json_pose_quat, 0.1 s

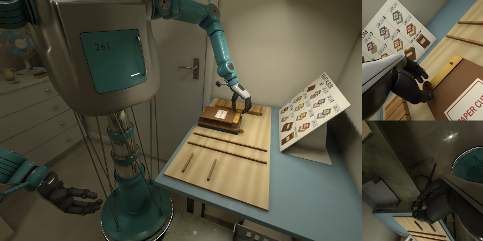R 369 -242 116, 70 72 -2, -4 1 -100, 24, tips 15 27 124, 21 67 125, 5 66 125. L 321 520 91, 0 -1 -100, -96 -27 0, 31, tips 15 -24 125, 24 -70 126, 6 -70 125. Base. Camera 741 -268 540, -64 57 -52, 67 74 -1
{"right": {"position": [0.369, -0.242, 0.116], "rotation": [0.654, -0.656, 0.282, -0.250], "gripper": 0.024, "thumb": [0.015, 0.027, 0.124], "index": [0.021, 0.067, 0.125], "middle": [0.005, 0.066, 0.125]}, "left": {"position": [0.321, 0.520, 0.091], "rotation": [0.001, 0.798, -0.603, 0.003], "gripper": 0.031, "thumb": [0.015, -0.024, 0.125], "index": [0.024, -0.070, 0.126], "middle": [0.006, -0.070, 0.125]}, "base": [0.000, 0.000, 0.000]}

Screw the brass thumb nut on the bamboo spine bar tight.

{"right": {"gripper": 0.025}, "left": {"position": [0.320, 0.520, 0.090], "rotation": [-0.001, 0.923, -0.385, 0.001], "thumb": [0.015, -0.023, 0.125]}}
